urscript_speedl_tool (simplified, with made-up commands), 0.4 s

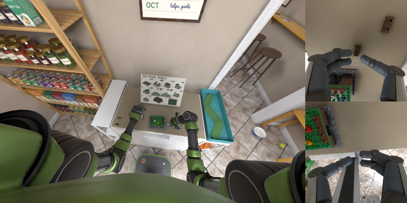R 174 838 280, 0 100 0, 99 0 -13, 15, tips 0 -17 129, 12 16 131, -12 16 131. L -102 906 426, 0 100 0, 12 0 99, 17, tips 0 18 130, 12 -16 130, -12 -17 131. Base. Camera 947, 0 84 54, 100 0 0

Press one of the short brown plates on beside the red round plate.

right: speedl(in_tool([0.000, 0.000, 0.000, 0.00, 0.00, 0.00]), a=5)
right: rq_move(223)
right: set_thumb([0.000, 0.000, 0.000])
right: set_index([0.000, 0.000, 0.000])
right: set_middle([0.000, 0.000, 0.000])
left: speedl(in_tool([0.001, -0.001, 0.022, 0.00, 0.02, 0.04]), a=5)
left: rq_move(221)
left: set_thumb([0.000, 0.000, 0.000])
left: set_index([0.000, 0.000, 0.000])
left: set_middle([0.000, 0.000, 0.000])
set_base([0.000, 0.000, 0.000])
